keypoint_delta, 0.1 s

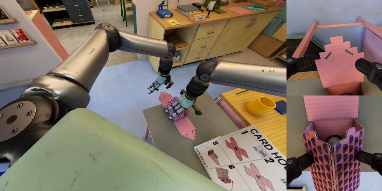R 236 560 279, 0 100 -1, -91 0 -41, 58, tips 0 -38 136, 23 103 129, 0 37 137, -23 100 132. L 144 593 466, 7 100 -2, 98 -6 19, 58, tips 0 39 135, 23 -99 132, 0 -37 137, -23 -102 129. Base. Camera 654, 0 83 56, 100 0 0

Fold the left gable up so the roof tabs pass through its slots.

R500500500496501498504501502t500500500i500500499m500500500r500504496 L507515508484505518483495487t500500500i500497497m500500500r500500500 B500500500
